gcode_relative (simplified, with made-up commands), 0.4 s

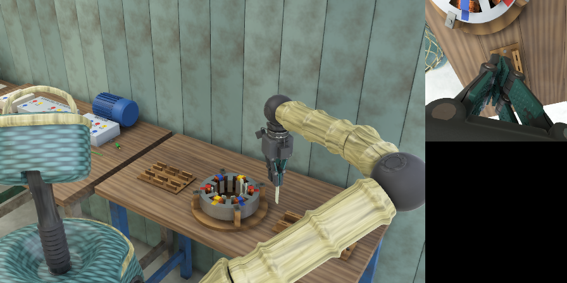R 676 -358 191, -1 -1 -100, 57 -83 0, 1. Camera -533 -434 1007, 85 19 -50, 21 -98 -1

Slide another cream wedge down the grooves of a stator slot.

G91 G1 X36.1 Y82.5 Z0.0 A-0.3 B0.0 C-14.9 S0.0
